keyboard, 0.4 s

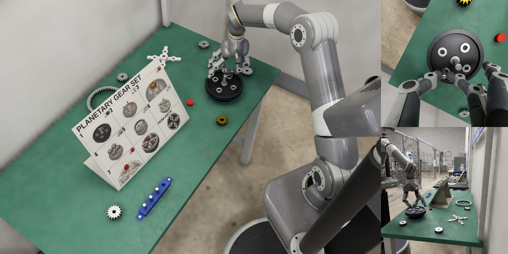R 170 1090 1071, 0 100 0, -100 0 1, 7, tips 0 -17 176, 30 96 176, 0 13 178, -30 96 176. Base. Camera 1199, 0 82 58, 100 1 0

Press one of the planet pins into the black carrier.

> a3 r1 w4 x7
